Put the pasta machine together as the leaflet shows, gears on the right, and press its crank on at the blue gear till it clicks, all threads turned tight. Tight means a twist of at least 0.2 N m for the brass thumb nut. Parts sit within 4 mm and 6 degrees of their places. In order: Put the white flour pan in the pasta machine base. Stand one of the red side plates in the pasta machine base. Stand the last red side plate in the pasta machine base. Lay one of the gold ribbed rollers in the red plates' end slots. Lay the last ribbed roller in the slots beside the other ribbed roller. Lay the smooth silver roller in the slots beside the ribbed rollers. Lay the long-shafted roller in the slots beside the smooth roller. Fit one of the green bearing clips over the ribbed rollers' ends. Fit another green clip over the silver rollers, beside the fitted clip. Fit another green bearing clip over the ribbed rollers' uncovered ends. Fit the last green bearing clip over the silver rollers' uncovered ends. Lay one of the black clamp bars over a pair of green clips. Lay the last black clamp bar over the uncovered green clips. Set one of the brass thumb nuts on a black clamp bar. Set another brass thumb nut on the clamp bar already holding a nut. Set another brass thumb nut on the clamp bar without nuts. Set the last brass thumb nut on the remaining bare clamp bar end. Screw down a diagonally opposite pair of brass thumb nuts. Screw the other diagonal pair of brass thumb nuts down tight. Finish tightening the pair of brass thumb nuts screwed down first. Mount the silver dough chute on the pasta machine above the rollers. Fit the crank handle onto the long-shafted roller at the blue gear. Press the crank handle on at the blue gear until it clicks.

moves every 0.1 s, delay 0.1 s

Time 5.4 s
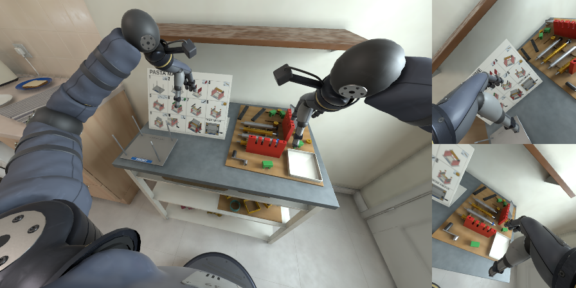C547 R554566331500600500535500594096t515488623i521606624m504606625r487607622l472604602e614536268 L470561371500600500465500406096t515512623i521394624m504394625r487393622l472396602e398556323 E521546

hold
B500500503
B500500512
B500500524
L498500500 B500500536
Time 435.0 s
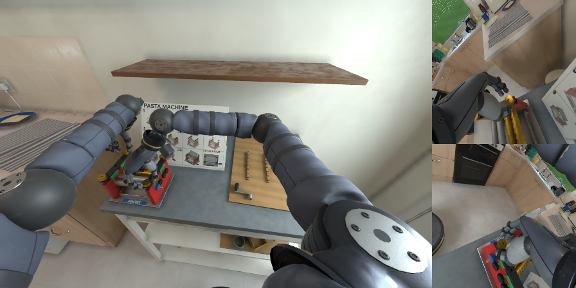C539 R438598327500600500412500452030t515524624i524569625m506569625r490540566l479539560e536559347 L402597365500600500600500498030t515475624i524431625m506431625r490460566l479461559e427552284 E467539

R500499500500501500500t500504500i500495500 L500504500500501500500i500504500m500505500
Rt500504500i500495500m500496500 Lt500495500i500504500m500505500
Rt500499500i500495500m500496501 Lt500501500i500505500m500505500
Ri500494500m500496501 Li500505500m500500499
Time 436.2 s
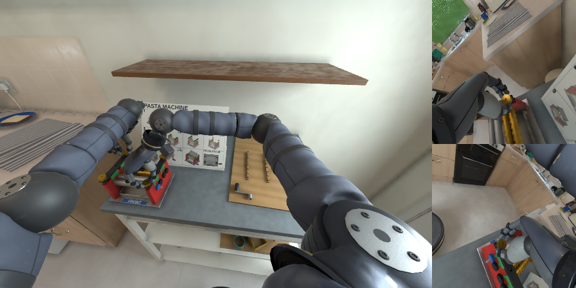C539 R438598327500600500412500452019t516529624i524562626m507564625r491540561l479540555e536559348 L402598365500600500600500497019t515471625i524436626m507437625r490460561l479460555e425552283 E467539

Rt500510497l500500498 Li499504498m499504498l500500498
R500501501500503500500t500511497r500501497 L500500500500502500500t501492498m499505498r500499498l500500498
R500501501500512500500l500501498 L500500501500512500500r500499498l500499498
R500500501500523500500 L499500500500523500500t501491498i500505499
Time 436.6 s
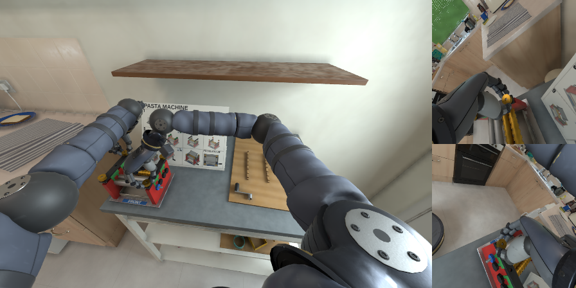C539 R438599327500600500411500454019t516529624i524561625m507563625r490541558l479540553e536559347 L402598365500600500600500496019t515470624i523436625m506437625r490460558l479460553e424553283 E467539

R499501501501533500500r499501499l500501499 L499500500500532500500r499499499e450501478
R499501501501539500500e504499500 L500500500500539499500t499490497l500499499
R500500501500543500500e495509499 L500500501500543499500t497490497r500499499
R500501501500546500500t503509498m499494498r500501499l500501500 L500500501500546499500t496490497i499506498r500498499
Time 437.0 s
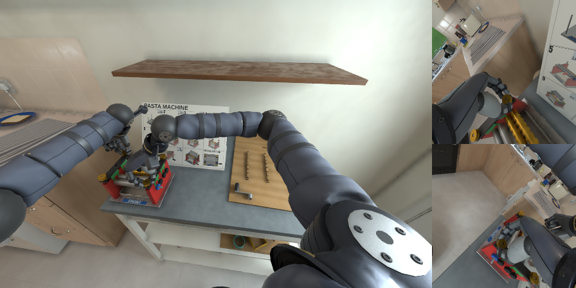C539 R438599327500600500400500497018t513530624i524561625m507564625r490542557l478541551e540557348 L402598365500600500588500453017t518470624i524436625m505439625r490459557l478459551e405554275 E467539

R500501501500548500500 L500500501500548499500
R500500502500550500500 L501500501500550499500
R500500502500547500500t502506499i499497499m500496499 L501500501501547500500t497494498i499504499m501502499e484506485
R501500501501535500500t500502500i500499500m500499500e470497495 L502500501501535500500t499499500i500501500m500501500
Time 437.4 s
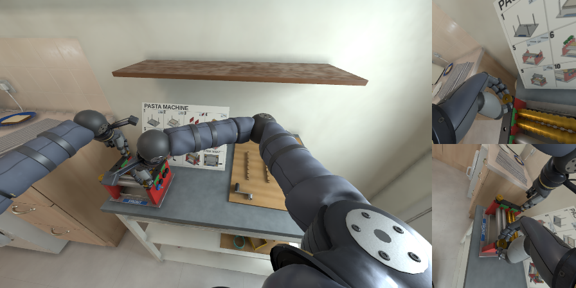C539 R438599327500600499422501563018t513530624i524560625m506564625r490543556l478542551e531559347 L402599365500600499535499406017t518470624i524436625m505439625r490457556l478458551e392557265 E467539

R502500501501520500500t500499500i500502500m500501500 L502500501501519500500t500501500i500499500m500499500r500501500
R502500501500501500500t501498500i500503500m500503500 L503500501500501500500t500502500i500498500m500497500
R502500500500483500500t501498500i500503500m500504500 L501501500499483500500t500502500i500496500m500496500
R501500500500466499500i500502500m500502500 L501500500499466500500i500497500
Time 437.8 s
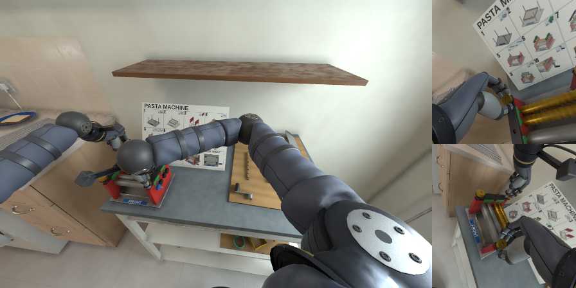C539 R438599327500600500445500584022t513527624i525563625m506566625r490543556l478542551e523559346 L402599365500600500506500400022t518472625i524435625m505437625r490458556l478458551e390558263 E467539

R500501500499455499500e537500506 L500500500500455500500t500501500i500499500
R501500499499452500500i500502500r500499501l500499501 L500500500500452501500t499501500m500498500r500500502l500501501
R501499500500452501500t501499500i499503500r500498504l500500503e526495502 L500499500500453501500
R500499500499453501500r500499503l501498504 L499499500500454501500t499501500m501498500l501503503
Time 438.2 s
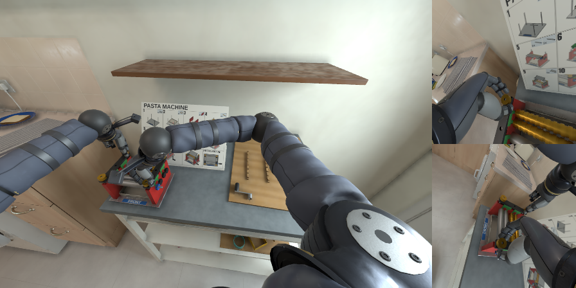C539 R438599327502600500408501539025t513526624i525565625m506568625r490542556l478542551e535558347 L402598365501600500561499421026t518474625i524432625m505434625r490458556l478458551e395555267 E467539

R499498500499455501500 L498500500499454501500t498501500r500501506l501501505
R499499500499459502500t501505500i500496500m500495500r500499507l501498506 L499500500499458501500t498495500i500505500m501504500r500502508l501501507
R499499500499466502500t501505500 L500499500499466501500
R500500500499475501500i500495500m500495500 L500499499500475501500t500495500i500505500m500505500
